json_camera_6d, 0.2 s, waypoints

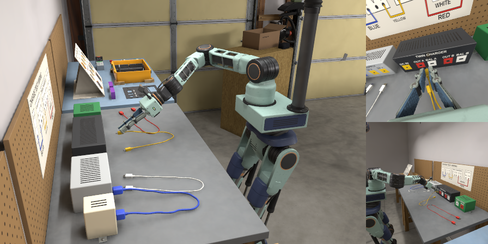R -256 25 1485, -76 65 -7, -39 -37 84, 12. Base. Camera 1590, 0 -91 -40
{"arm": {"position": [-0.256, 0.025, 1.485], "rotation": [-0.520, -0.669, -0.531, -0.389, -0.368, 0.845], "gripper": 0.012}, "base": [0.000, 0.000, 0.000]}

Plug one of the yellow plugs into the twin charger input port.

{"arm": {"position": [-0.246, 0.041, 1.438], "rotation": [-0.522, -0.683, -0.510, -0.348, -0.375, 0.859], "gripper": 0.000}, "base": [0.000, 0.000, 0.000]}
